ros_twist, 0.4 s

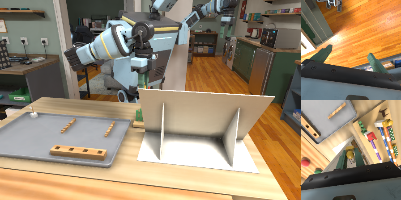R 412 -445 1085, -1 1 -100, -28 96 1, 22. L 347 430 1230, 0 0 -100, 0 100 0, 110. Base. Camera 918 -953 1339, -62 68 -40, 73 68 1

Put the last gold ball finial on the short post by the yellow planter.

right_twist: {linear: {x: 0.175, y: 0.223, z: -0.017}, angular: {x: -0.01, y: -0.01, z: 0.29}}
right_gripper: {position: 0.000}
left_twist: {linear: {x: 0.000, y: 0.000, z: 0.000}, angular: {x: 0.00, y: 0.00, z: 0.00}}
left_gripper: {position: 0.110}
cmd_vel: {linear: {x: 0.000, y: 0.000}, angular: {z: 0.000}}
